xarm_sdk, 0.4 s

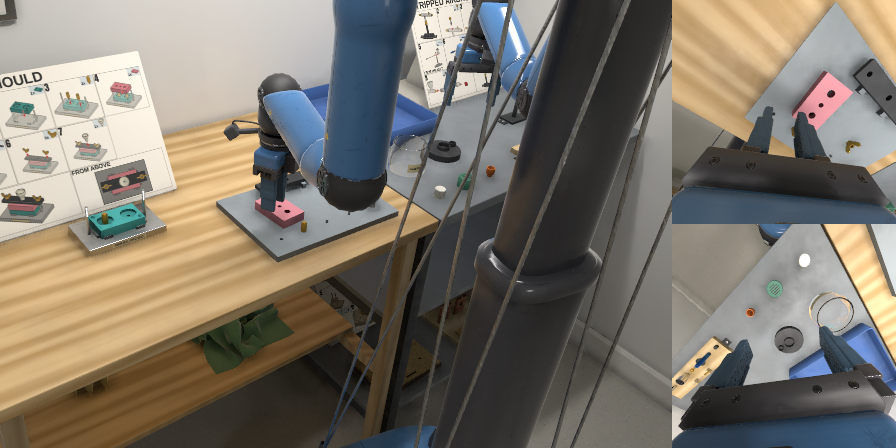R 486 -325 198, 0 0 -100, 30 96 0, 94. L 387 195 89, 0 1 -100, 66 -75 0, 32. Base. Camera -693 681 844, 71 -42 -56, -45 -89 10
right.set_servo_cartesian([485.6, -324.7, 197.7, 179.8, -0.1, 162.8])
right.set_gripper_position(850)
left.set_servo_cartesian([386.5, 195.4, 89.3, -179.7, -0.4, 41.5])
left.set_gripper_position(286)
base.move(0.0, 0.0, 0.0)

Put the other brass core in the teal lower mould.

right.set_servo_cartesian([485.9, -324.4, 197.9, 179.8, -0.1, 162.8])
left.set_servo_cartesian([366.1, 137.7, 79.6, -180.3, 0.3, 38.0])
base.move(0.0, -0.1, 0.0)
